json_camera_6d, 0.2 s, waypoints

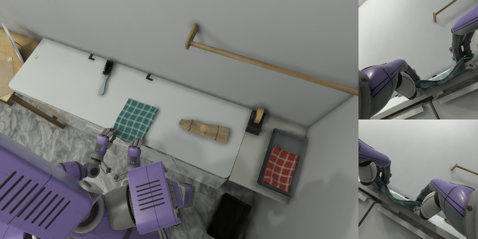R -227 121 1210, 8 -55 83, 7 -83 -56, 2, tips 16 41 121, 21 57 124, 4 60 124, -12 57 121. L -347 75 1239, 39 -50 78, -7 82 56, 8, tips 15 -36 125, 21 -59 125, 4 -59 126, -13 -56 122. Base. Camera 1965, -8 -36 -93
{"right": {"position": [-0.227, 0.121, 1.210], "rotation": [-0.994, -0.104, 0.029, 0.070, -0.826, -0.559], "gripper": 0.002, "thumb": [0.016, 0.041, 0.121], "index": [0.021, 0.057, 0.124], "middle": [0.004, 0.060, 0.124], "ring": [-0.012, 0.057, 0.121]}, "left": {"position": [-0.347, 0.075, 1.239], "rotation": [0.919, 0.272, -0.287, -0.068, 0.824, 0.562], "gripper": 0.008, "thumb": [0.015, -0.036, 0.125], "index": [0.021, -0.059, 0.125], "middle": [0.004, -0.059, 0.126], "ring": [-0.013, -0.056, 0.122]}, "base": [0.000, 0.000, 0.000]}

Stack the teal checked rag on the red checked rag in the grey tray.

{"right": {"position": [-0.226, 0.119, 1.209], "rotation": [-0.994, -0.104, 0.030, 0.070, -0.826, -0.559], "gripper": 0.000, "thumb": [0.016, 0.046, 0.120], "index": [0.021, 0.052, 0.123], "middle": [0.004, 0.057, 0.123], "ring": [-0.012, 0.055, 0.121]}, "left": {"position": [-0.347, 0.074, 1.238], "rotation": [0.919, 0.270, -0.287, -0.069, 0.827, 0.557], "gripper": 0.000, "thumb": [0.015, -0.045, 0.125], "index": [0.021, -0.051, 0.126], "middle": [0.004, -0.050, 0.126], "ring": [-0.013, -0.047, 0.121]}, "base": [0.000, 0.000, 0.000]}
